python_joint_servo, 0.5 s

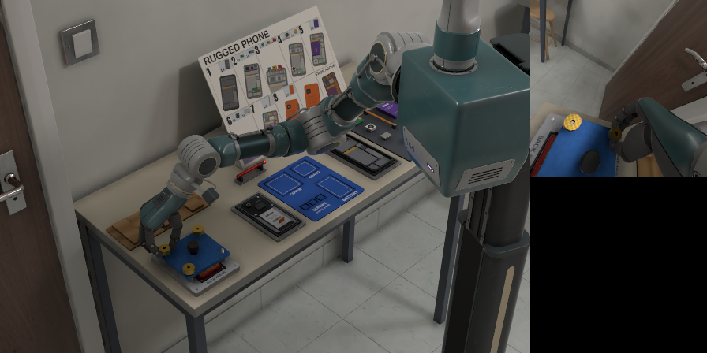R joints 13 36 -13 100 33 -67 10, 549 -258 53, -1 -1 -100, 99 13 -1, 18, tips 13 29 124, 24 61 125, 6 62 125, -10 42 56, -22 42 51. Torso joints 760. Base. Camera 743 1048 1205, -25 -76 -60, -94 33 -2
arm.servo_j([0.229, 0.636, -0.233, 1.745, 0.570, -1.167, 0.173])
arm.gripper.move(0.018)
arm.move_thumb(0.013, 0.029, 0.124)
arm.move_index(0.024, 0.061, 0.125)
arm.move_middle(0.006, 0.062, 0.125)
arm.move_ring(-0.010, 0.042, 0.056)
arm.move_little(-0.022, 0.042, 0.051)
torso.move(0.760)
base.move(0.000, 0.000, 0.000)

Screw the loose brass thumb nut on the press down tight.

arm.servo_j([0.248, 0.673, -0.248, 1.719, 0.685, -1.139, 0.042])
arm.gripper.move(0.020)
arm.move_thumb(0.013, 0.028, 0.124)
arm.move_index(0.024, 0.063, 0.126)
arm.move_middle(0.006, 0.064, 0.125)
arm.move_ring(-0.011, 0.042, 0.056)
arm.move_little(-0.021, 0.041, 0.052)
